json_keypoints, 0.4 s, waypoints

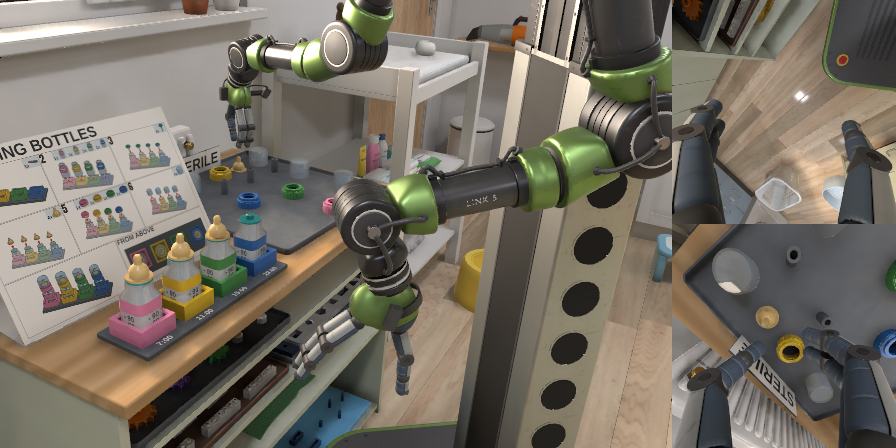R 378 -693 100, 0 1 -100, -36 93 1, 41, tips 0 -29 145, 12 28 147, -12 29 146. L 258 218 48, 30 0 -95, -95 0 -30, 126, tips 0 75 145, 12 -74 147, -12 -74 147. Base. Camera 429 911 592, -18 -89 -41, -98 17 5
{"right": {"points": [377.9, -693.6, 219.9, 388.7, -721.1, 99.7, 367.2, -664.3, 100.1], "thumb": [0.0, -29.5, 145.3], "index": [11.5, 28.2, 146.9], "middle": [-11.5, 28.6, 146.3]}, "left": {"points": [221.5, 218.8, 162.3, 188.3, 218.7, 25.8, 327.5, 218.2, 70.1], "thumb": [0.0, 75.2, 145.4], "index": [11.5, -74.1, 146.5], "middle": [-11.5, -74.1, 146.5]}, "base": [0.0, 0.0, 0.000]}

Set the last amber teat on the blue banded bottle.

{"right": {"points": [374.7, -724.4, 195.2, 385.7, -753.0, 75.2, 364.1, -696.1, 75.1], "index": [11.5, 28.3, 146.8], "middle": [-11.5, 28.7, 146.2]}, "left": {"points": [221.6, 218.5, 162.3, 188.3, 218.4, 25.8, 327.5, 218.0, 70.1]}, "base": [-0.1, 0.0, 0.000]}
